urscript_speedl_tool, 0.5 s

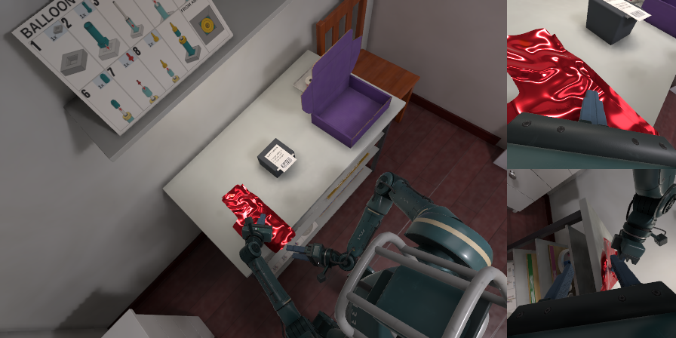R -95 1242 238, -94 25 23, -20 -96 20, 68. L -208 1231 379, 12 60 79, 99 1 -16, 0. Base. Camera 1247, -18 88 43, 98 20 0

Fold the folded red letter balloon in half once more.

speedl(in_tool([0.000, 0.000, 0.000, 0.00, 0.00, 0.00]), a=5) # right
rq_move(98) # right
speedl(in_tool([0.009, 0.009, 0.008, 0.03, -0.01, -0.04]), a=5) # left
rq_move(255) # left
set_base([0.000, 0.000, 0.000])
